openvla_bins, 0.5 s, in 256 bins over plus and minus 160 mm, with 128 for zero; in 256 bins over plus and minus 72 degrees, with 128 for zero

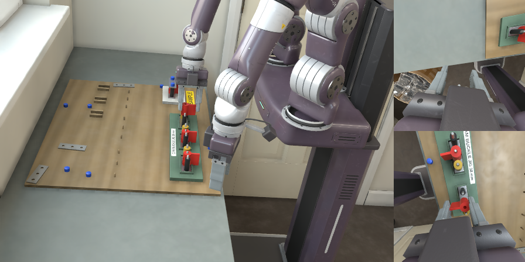R -25 -77 1429, -9 94 33, -99 -6 -10, 44. L 52 102 1027, -11 85 52, 30 -47 83, 55. Base. Camera 759, 11 -85 -52

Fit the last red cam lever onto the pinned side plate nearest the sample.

126 146 139 128 128 128 92 128 128 128 128 128 128 149 128 128 128
